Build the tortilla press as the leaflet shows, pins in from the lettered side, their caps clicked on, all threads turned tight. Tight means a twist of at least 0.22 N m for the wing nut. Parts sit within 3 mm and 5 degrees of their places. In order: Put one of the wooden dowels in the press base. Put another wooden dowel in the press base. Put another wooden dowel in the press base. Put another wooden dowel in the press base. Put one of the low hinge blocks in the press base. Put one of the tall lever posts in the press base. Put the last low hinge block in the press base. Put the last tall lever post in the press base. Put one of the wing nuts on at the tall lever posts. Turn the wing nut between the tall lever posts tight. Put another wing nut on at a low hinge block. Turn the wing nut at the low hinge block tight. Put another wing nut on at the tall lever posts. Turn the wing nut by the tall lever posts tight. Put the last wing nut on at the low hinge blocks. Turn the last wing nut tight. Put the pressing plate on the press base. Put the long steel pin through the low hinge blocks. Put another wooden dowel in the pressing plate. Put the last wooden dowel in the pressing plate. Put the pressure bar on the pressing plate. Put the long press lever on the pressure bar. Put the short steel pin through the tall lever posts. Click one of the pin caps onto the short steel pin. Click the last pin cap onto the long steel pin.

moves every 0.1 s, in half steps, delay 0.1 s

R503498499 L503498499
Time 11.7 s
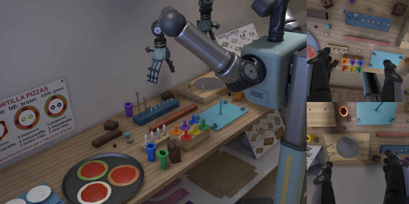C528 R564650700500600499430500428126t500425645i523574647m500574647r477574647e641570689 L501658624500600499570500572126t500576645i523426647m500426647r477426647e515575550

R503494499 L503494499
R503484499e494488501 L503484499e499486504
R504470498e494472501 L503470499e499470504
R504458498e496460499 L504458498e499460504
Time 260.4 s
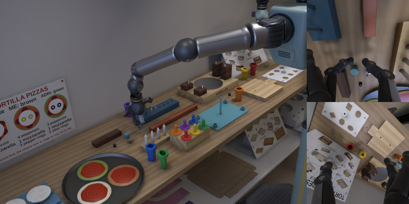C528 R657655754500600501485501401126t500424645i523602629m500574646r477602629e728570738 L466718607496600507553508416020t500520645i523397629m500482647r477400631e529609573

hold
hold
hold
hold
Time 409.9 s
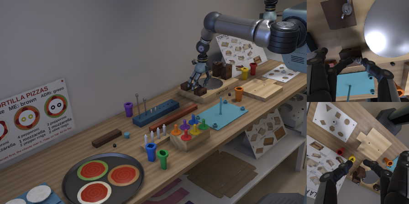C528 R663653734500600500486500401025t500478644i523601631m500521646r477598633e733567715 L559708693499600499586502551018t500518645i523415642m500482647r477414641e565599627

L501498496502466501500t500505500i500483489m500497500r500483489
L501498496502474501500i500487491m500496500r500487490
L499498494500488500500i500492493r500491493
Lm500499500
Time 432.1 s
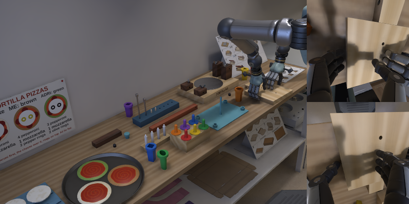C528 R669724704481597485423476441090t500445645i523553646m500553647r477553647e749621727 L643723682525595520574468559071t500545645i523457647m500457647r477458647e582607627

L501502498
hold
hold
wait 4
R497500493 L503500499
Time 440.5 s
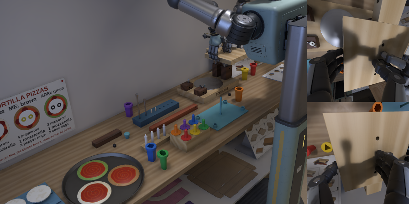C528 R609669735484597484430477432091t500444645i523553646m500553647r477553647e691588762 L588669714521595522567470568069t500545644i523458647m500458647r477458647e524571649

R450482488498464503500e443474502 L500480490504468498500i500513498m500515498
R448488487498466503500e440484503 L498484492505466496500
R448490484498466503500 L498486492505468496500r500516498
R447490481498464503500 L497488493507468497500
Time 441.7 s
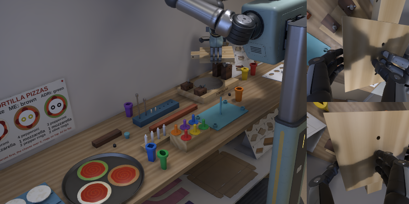C528 R581669734497597477491477403090t500446645i523553646m500553647r477553647e654581759 L579669704501595530508470595069t500545644i523457646m500458646r477458646e523569646

R455512474497464501500 L490506508504466501500r500514499e512502518
R457516474496466502500 L491510510504466501500i500512500m500513499e517502521
R462520474496466502500t500527498 L491514513506466502500e519504525
R467524478497464501500t500527499 L494518515506464502500
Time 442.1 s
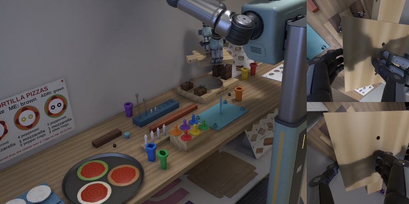C528 R571672733502597477515477404090t500446645i523553646m500553647r477553647e641581754 L577673703494595530485470594070t500545644i523457647m500457646r477458646e526570651

R470526477497464501500 L496522517504464501500
R477530477497466501500t500526499 L499526519503466502500r500514499
R480532479498466499500 L501528520505466503500i500512499
R485534480498464499500t500526499 L504528522505466503500
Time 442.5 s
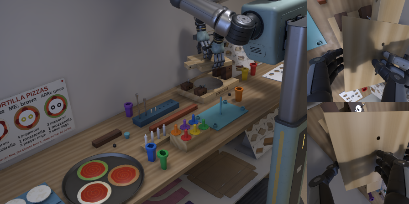C528 R564680731508597478542477412090t500445645i523553646m500553647r477553647e629583748 L577680704485595527460469586070t500545644i523457647m500457646r477458646e532574659

R487534479496466499500t500525499 L503528524503464502500m500513499
R489534481496466499500 L502530526503464502500r500513499
R492536480498468499500 L500532524503468502500
R500542483498478499500 L496534517505480503500
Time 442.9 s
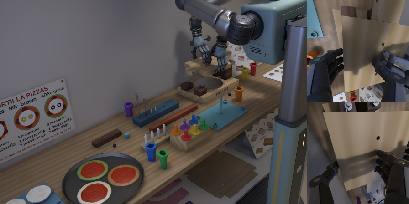C528 R560687730512597480562477425090t500445645i523553646m500553647r477553647e621586742 L580688707479595522441470574070t500545644i523457647m500457646r477458646e538581667

R506544485t500524499 L491536510505490503500
R508532484 L490526508
R510516485 L492510509
R511506488t500523499 L490500508i500512498m500512499r500512499
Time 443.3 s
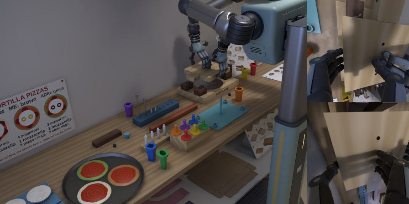C528 R559694730513597481564477427090t500445645i523553646m500553647r477553647e619590741 L580694708478595522438469572070t500545644i523457647m500458646r477458647e540586669

hold
hold
Li500511499
Rt500522500
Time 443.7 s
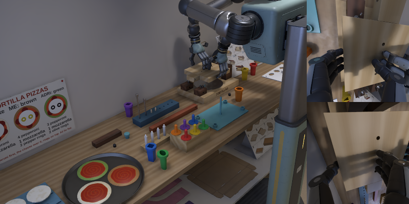C528 R559695730512597481564477427090t500445645i523553646m500553647r477553647e619590741 L580695708478595522438469572069t500545644i523458646m500458646r477458647e540586669

hold
Lr500511499
Rt500522500 L490494508
hold
Rt500522500 Li500510499m500511499
R512500486 L490494508m500511500
R517510490496498495500 L495500511502500501500
R522518493t500522499 L500510514500500500500i500510500m500511500
R522522496499500497500 L500516517503498502500r500510500
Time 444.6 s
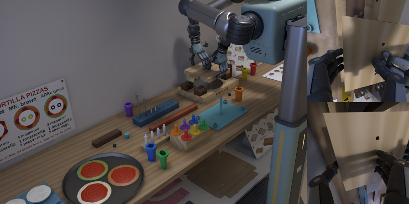C528 R560696730514597480564476427091t500444645i523553646m500553647r477553647e619592741 L581696708479595522438470572070t500545644i523457646m500457647r477458647e540588670

R521520495503500499500 L498518518507498504500
R518518491502500501500 L495520514508500506500r500511499e510512509
R513518487502500501500 L492518509507500507500m500512499
R510520485502498501500 L491516506507498507500
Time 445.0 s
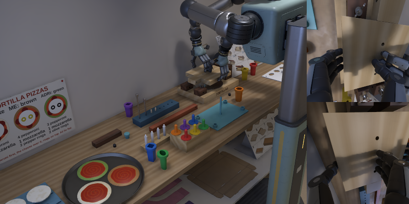C528 R562701732512598483564479426092t500444645i523553646m500553647r477553647e620593743 L582702710477594524439467572071t500545644i523456647m500456647r477457647e543591673

R511520483502498501500 L491516506i500512499
R509514487 L487510508
R509510487t500523499 L489504509
R510506485 L490500508
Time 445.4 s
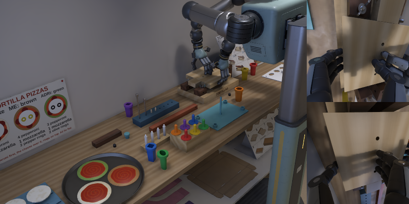C528 R562704732511598484565481426092t500444645i523553646m500553647r477553647e620595743 L582706710476594525438466571071t500545644i523456647m500456647r477457647e544594673

R513504485 L492500504m500512498
R514506483497500498500 L492498504r500512499
R514506483495500497500 L491496506502500501500m500512498
R512508486493498493500 L490496508500500500500i500512499
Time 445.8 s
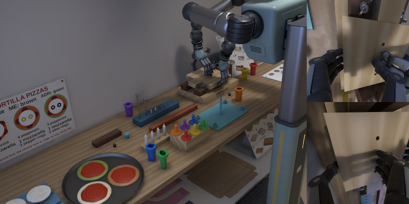C528 R562705731511598484564481426091t500444645i523553646m500553647r477553647e620596744 L583707709476594524439466571070t500545644i523457647m500457646r477457647e544595674

R508512488491498492500 L486496510498500499500
R506512487493500493500 L485498512497498498500
R508508488494500494500 L486496510498498499500m500512499
Rt500523499 L487494508500498500500
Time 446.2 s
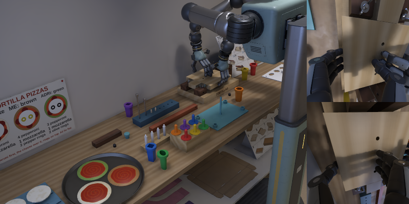C528 R562708731514597480564476427091t500444645i523553646m500553647r477553647e617599741 L582708710479596521438470572070t500545644i523457647m500457646r477457647e543595673

L487494508
R510500485497500498500
L489494509i500512498
Rt500524500
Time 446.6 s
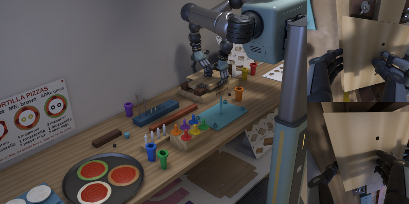C528 R562708731515597480564475427092t500444645i523553646m500553647r477553647e617599741 L582708709480596520437472572070t500545644i523457647m500457646r477457647e542595672

hold
Li500512499
hold
hold
R511506488 L489500509503500502500
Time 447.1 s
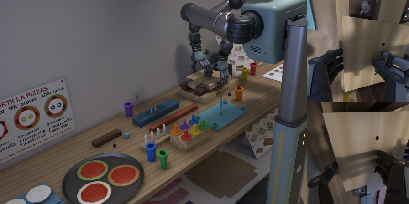C528 R562708731515597479564475427092t500444645i523553646m500553647r477553647e617599741 L582708710480596520437472572070t500545644i523457646m500457646r477457647e542595672

R512514489496498495500t500525500 L491508510
R512516486 L490510508502498501500m500513499
R510514485 L487508508
R508512484 L486506507
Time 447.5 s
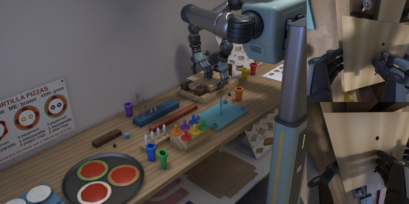C528 R562711732516596479564474427091t500444645i523553646m500553647r477553647e616601740 L583710710481596519437473573070t500545644i523457646m500457646r477457647e542598672

R510510482 L487504505i500512500
R510508482 L488502507
R510506485497500498500 L487500508
R510504485 L489498509m500513500
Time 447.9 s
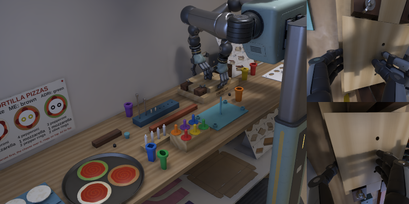C528 R562713731516596479564474427091t500444645i523553646m500553647r477553647e615603739 L582712709481596519437473573070t500545644i523457647m500457646r477457647e542599672

R510504485t500525499 L489498509
L489498509
R512504486 Lm500512499
hold
hold
